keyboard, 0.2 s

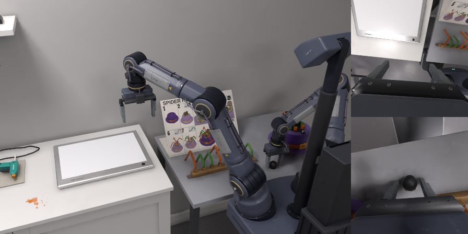R 495 1028 1326, 0 100 0, -96 0 -28, 58. L -145 645 1138, 0 100 0, 93 0 38, 110. Base. Camera 1048, 0 50 87, 100 0 0

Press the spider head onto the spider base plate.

R> x40
